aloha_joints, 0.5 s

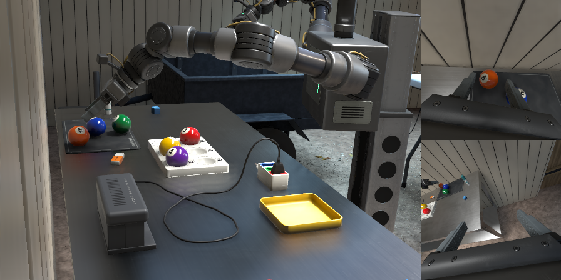R joints 26 123 2 140 -34 12 -33, 414 -353 231, 71 34 -61, 30 -94 -17, 110. L joints 111 31 -115 63 -48 -7 -51, 816 359 97, 73 6 -68, 8 -100 0, 65. Torso joints 557. Base. Camera 530 1714 470, -3 -95 -31, -100 2 3
[1.931, 0.545, -2.002, 1.102, -0.836, -0.122, -0.893, 0.59, 0.448, 2.145, 0.042, 2.439, -0.600, 0.218, -0.582, 1.00, 0.557, 0.000, 0.000, 0.000]

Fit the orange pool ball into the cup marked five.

[1.912, 0.532, -2.004, 1.068, -0.811, -0.118, -0.909, 0.59, 0.449, 2.144, 0.041, 2.438, -0.600, 0.219, -0.583, 1.00, 0.557, 0.000, 0.000, 0.000]
